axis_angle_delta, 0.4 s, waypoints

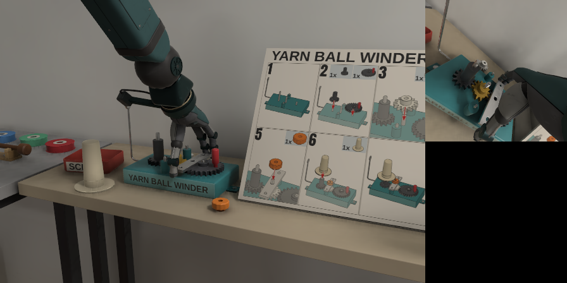R 645 -160 785, 1 -1 -100, 96 -28 1, 96, tips 15 -19 119, 21 115 119, 5 112 122. Base. Camera -150 -388 1062, 94 22 -27, 22 -97 -2

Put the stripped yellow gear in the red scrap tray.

position: 0.0 -0.1 3.0; rotation: 0.61 0.36 -0.71 0.7; thumb: 0.0 -0.2 -0.1; index: 0.0 0.0 0.0; middle: 0.0 0.3 -0.1
base: 0.0 0.0 0.0
